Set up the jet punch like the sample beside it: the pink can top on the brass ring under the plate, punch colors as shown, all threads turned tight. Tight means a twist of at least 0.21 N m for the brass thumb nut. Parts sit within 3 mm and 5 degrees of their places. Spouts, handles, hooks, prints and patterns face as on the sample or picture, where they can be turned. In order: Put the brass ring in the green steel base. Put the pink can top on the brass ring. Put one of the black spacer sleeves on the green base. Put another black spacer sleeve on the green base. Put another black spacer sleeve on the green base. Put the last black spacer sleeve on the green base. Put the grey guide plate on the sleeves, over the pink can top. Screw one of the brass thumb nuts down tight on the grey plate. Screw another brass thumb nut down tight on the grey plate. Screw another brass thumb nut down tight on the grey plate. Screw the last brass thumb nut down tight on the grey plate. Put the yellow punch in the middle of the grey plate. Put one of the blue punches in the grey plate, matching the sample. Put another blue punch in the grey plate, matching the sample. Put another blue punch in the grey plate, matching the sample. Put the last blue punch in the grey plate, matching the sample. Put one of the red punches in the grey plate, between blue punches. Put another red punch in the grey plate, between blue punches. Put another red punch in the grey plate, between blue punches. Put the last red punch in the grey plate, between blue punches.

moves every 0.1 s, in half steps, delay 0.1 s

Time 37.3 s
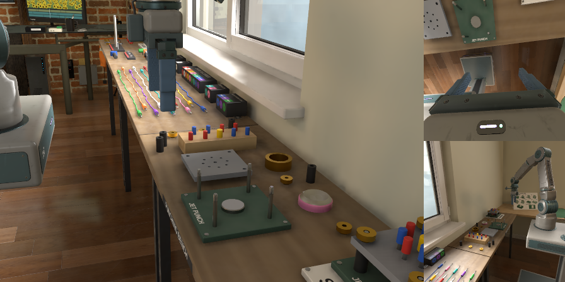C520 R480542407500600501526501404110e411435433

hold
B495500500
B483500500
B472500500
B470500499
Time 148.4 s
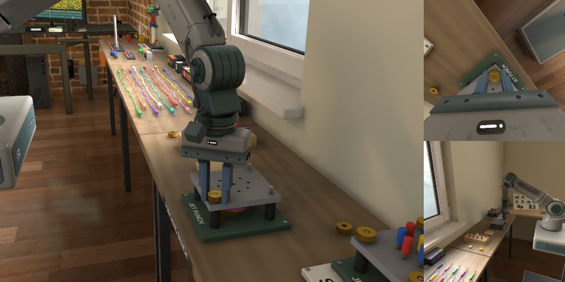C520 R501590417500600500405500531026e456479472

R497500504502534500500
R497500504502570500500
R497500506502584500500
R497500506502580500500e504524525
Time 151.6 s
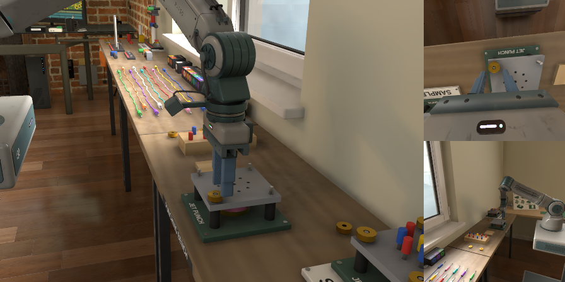C520 R506584417498600499466500594042e457486479

R555504501497418504500e516516478
R555506501495418503500
R555508501495418503500
R555508501495420503500
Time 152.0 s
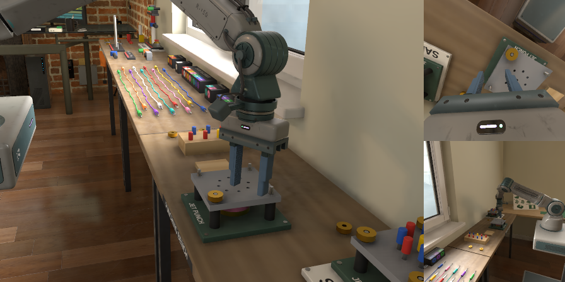C520 R517585417496600495419500559048e460489474

R555508499494420501500
R557510499494420499500
R555512499494420499500e513520480
R553514498496422499500
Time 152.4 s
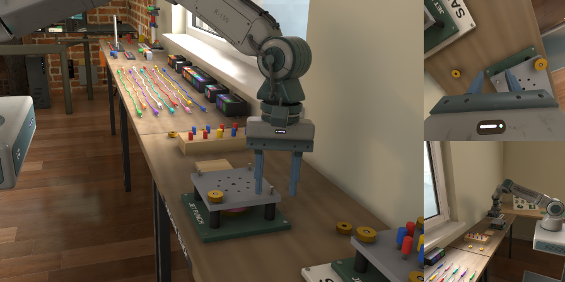C520 R529587417500599490400500503048e463492469

R554516503496424497500
R553516500494426497500
R552518502494428497500
R552520502497428495500
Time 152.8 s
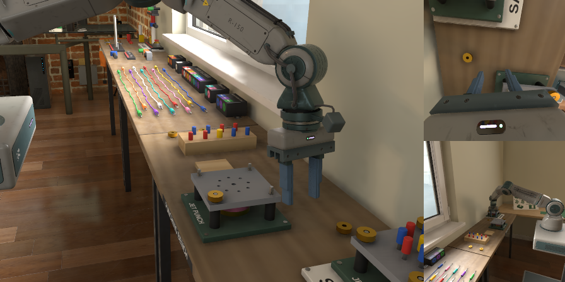C520 R542591417508599488418499443048e466497461

R552518502497426495500
R552518502497426495500
R552520504497428495500
R548520504499432494500e513538457
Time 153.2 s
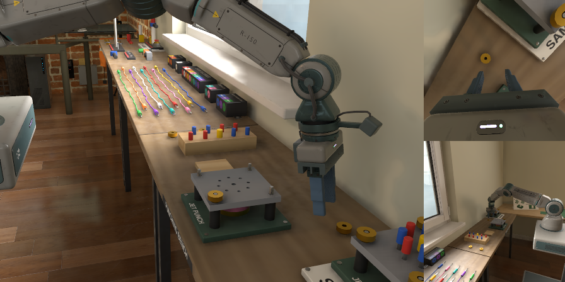C520 R552594418515598491454500411048e468501454

R536520504501446496500
R526518504500462498500
R514510500500480498500
hold
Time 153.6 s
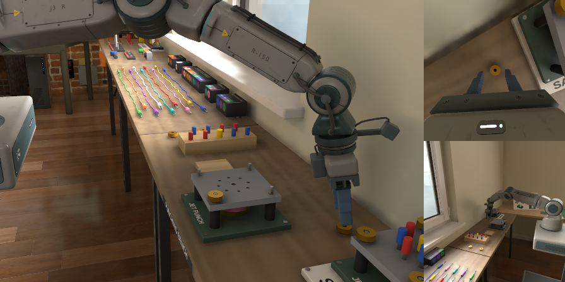C520 R561599419520598499494500400048e471510446

hold
hold
R500522500
R503540496
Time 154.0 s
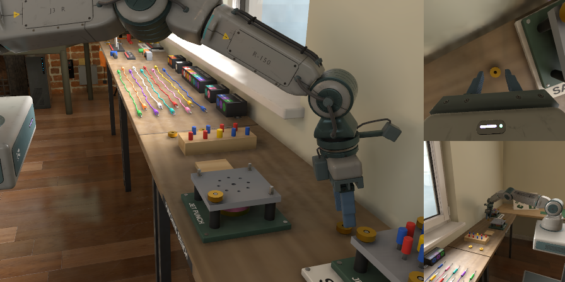C520 R561599419521598499495500400048e471511445

R503536496
R500518498
hold
hold
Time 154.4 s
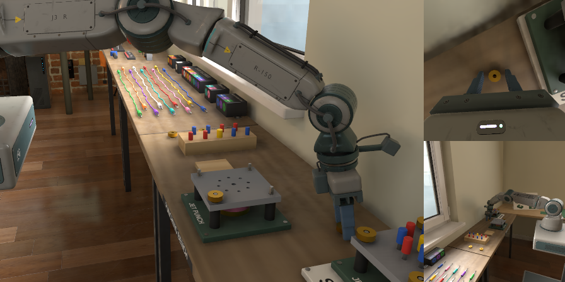C520 R561605418520598499495500400048e471515444

hold
R500500500500500500460
R500500500500500500460
R500500500500500500460
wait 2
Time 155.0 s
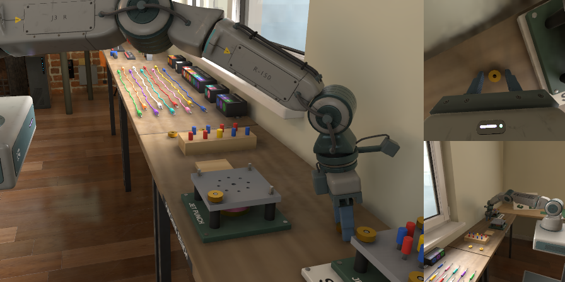C520 R561606418520598499495500400048e471515444

hold
R500500500500500500469
hold
R495492503
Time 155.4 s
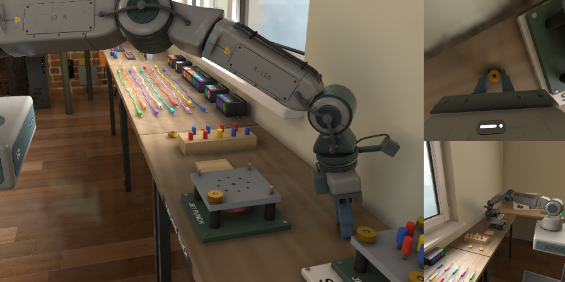C520 R561606418521598499495500400027e471515444

R486478510
R472466522
R456458535
R442458547
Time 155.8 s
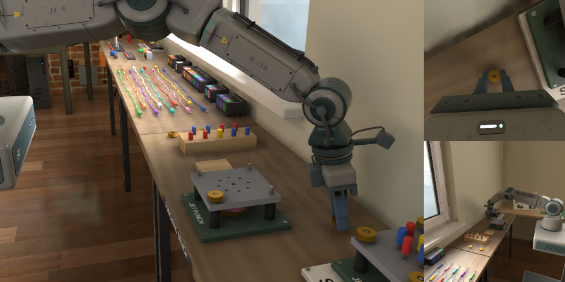C520 R558602420521598499495500400027e470508448

R433458554
R430462556
R429462553e457422552
R429462553
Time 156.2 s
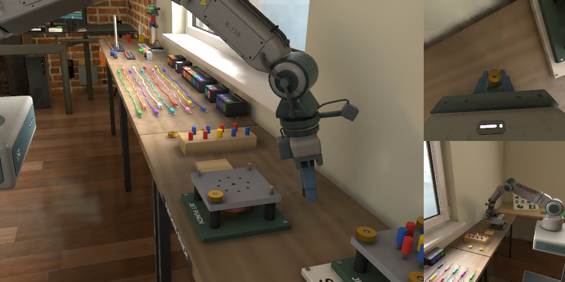C520 R543592433521598499495500400027e461484461

R430462556
R430468556
R431476554
R440488547
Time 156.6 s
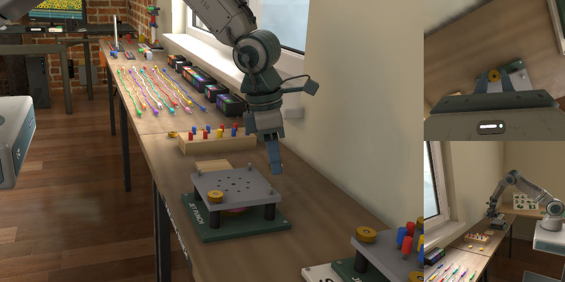C520 R528585445521598499495500400027e450470469

R456500535
R474506520
R491504509
hold
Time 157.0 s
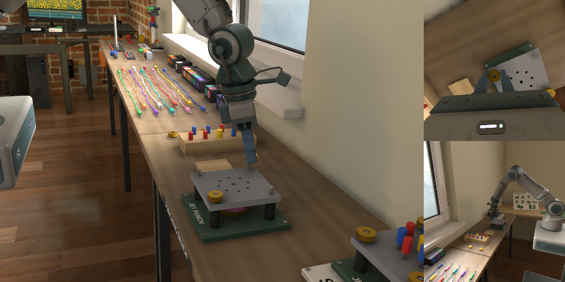C520 R520584451521598499495500400027e446466472

R500500500
hold
R500500498
R503500496
R503504496
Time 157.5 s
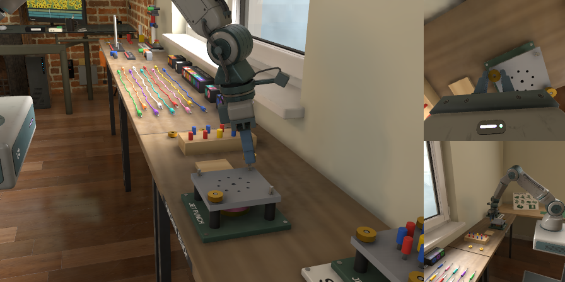C520 R520585451520598499495500400027e447466472

R501508496
R500512498
R500514498
R502514500
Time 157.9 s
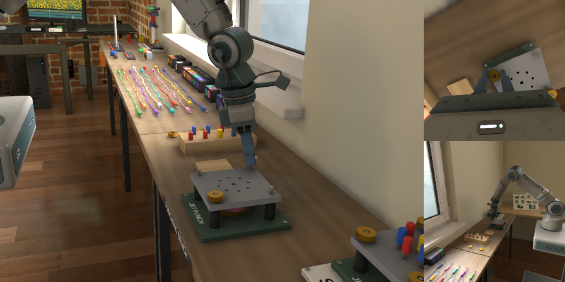C520 R520587450520598499495500400027e448468471

R500510500
R500506500
hold
hold
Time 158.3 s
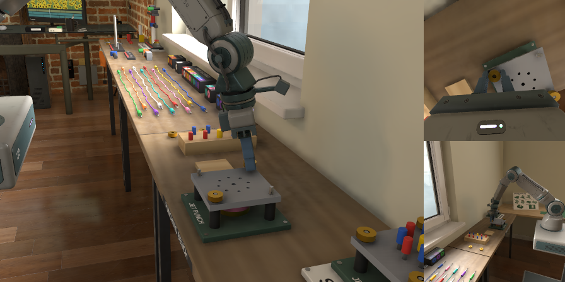C520 R520588450520598499495500400027e448468471

R500504500500500500510
R500504500500500500509
hold
hold
R500500500501500506500
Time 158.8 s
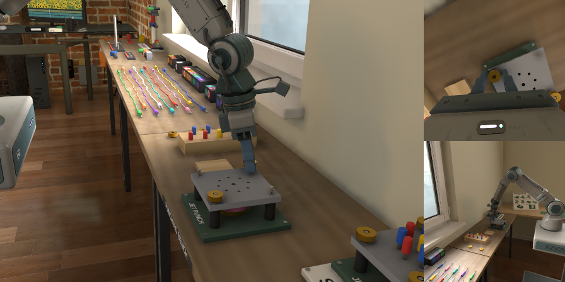C520 R520589450520598499495500400036e449469471

R500500500501500516500
R498500500500500524500
R498500500500500528500
R498498500500484522500e518528503
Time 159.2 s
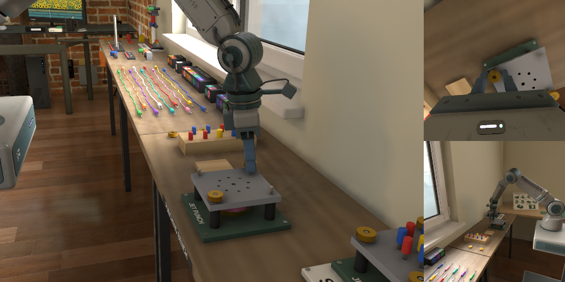C520 R520589450510599500495500400036e451472473

R498500498500454512500
R498500500499430504500
R500498500500416500500
R500500500500410498500
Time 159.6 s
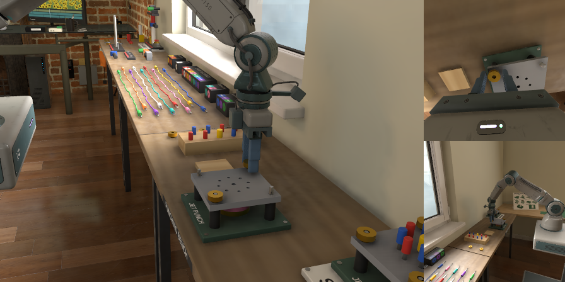C520 R520589450499600500532500405036e453474469

R500500500500408500500
R500500500500408500500e500492474
R500498500500410500500
R500498500500414500500
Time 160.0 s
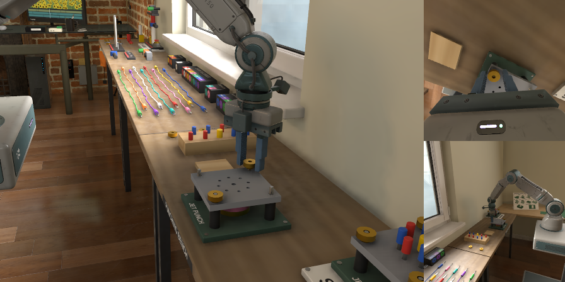C520 R519589450500600500585500447036e454472462

R500498498500420500500
R500500500500440500500
R500500500500470500500
hold
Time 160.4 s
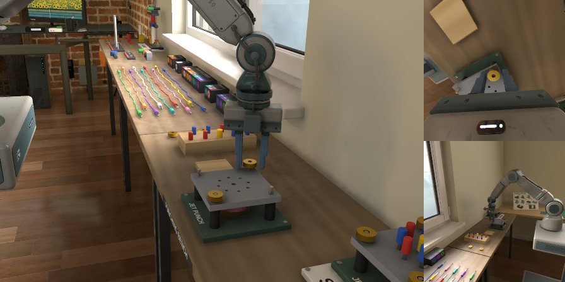C520 R519588450500600500600500494036e454471457

hold
R500502500500502500464
hold
R502500500
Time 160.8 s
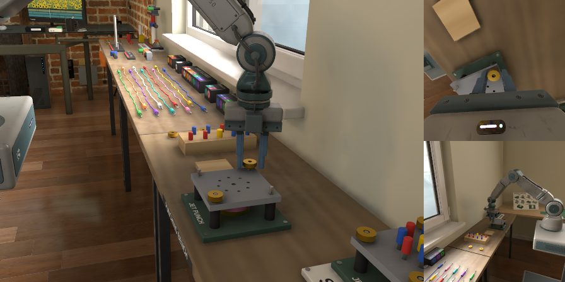C520 R519588450499600500600501495027e454471457

hold
hold
hold
R502500500500538498500
R502500500500576498500
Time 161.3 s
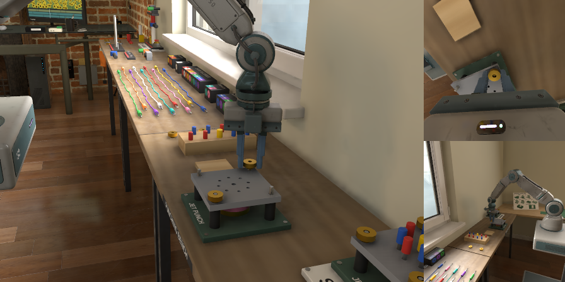C520 R519588450499600500600501495027e454471457

R502500500500600500500
R502500500500608500500e499512546
R502502500500612498500
R504502501500614500500
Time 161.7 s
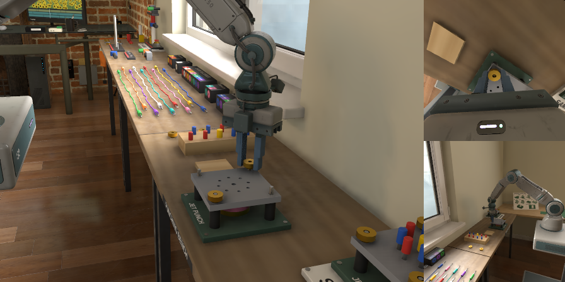C520 R519588450499600500569501428027e453473467

R504502501500614500500
R504502501498614500500
R504502501500614498500
R504502501500614498500e497522542
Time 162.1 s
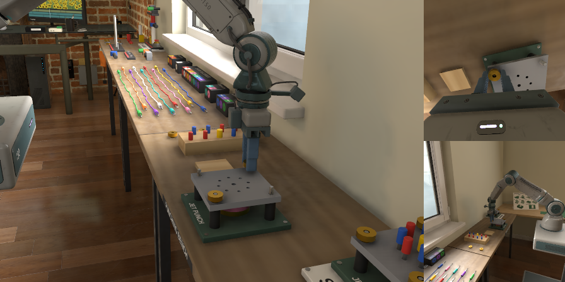C520 R519588450499600500504500400027e453476472

R504502499500612500500
R502502498500612500500
R502502498500614500500
R502502498498614500500
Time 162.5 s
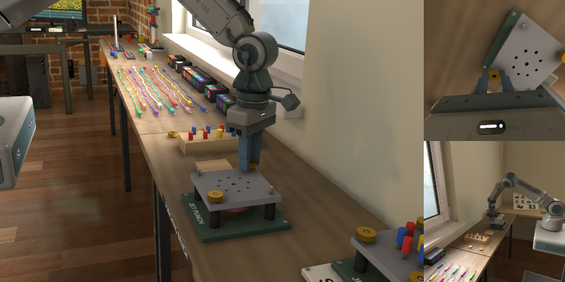C520 R519588451499600501430500429027e453480480

R502502498498614500500e498528536
R502502498500614500500
R500502498500614500500
R500502498500614500500e499530530
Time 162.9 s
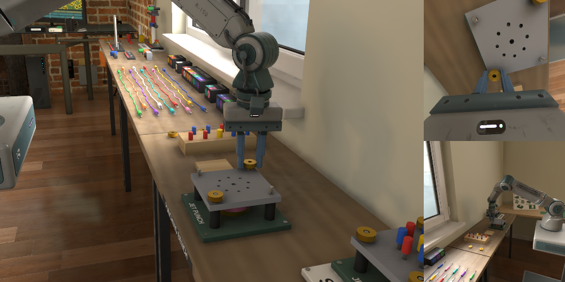C520 R519588451500600500401500514027e452486488

R500502498500614500500
R500502500498612500500
R500502500500604502500
R498502500500590500500e499526520
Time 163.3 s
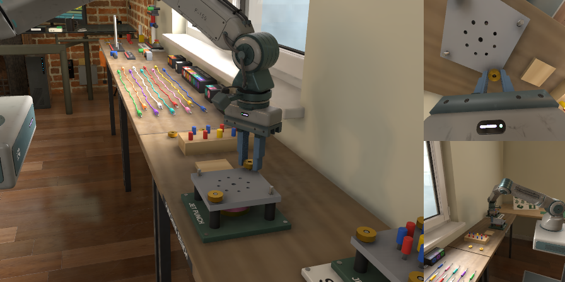C520 R520588450500600500442500582027e452492493

R498502500500556500500
hold
hold
hold
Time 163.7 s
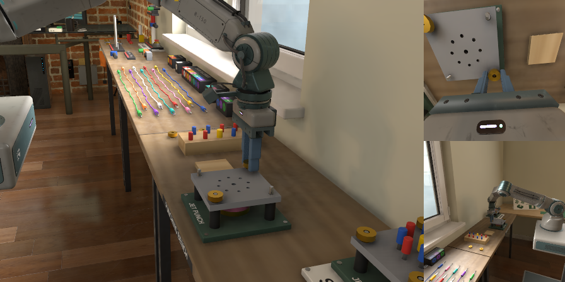C520 R520588450500600500472500596027e452494495

R498502500500464500510
R498502500500426500508
R498502500500404502500
R502498500500396500500e501478482
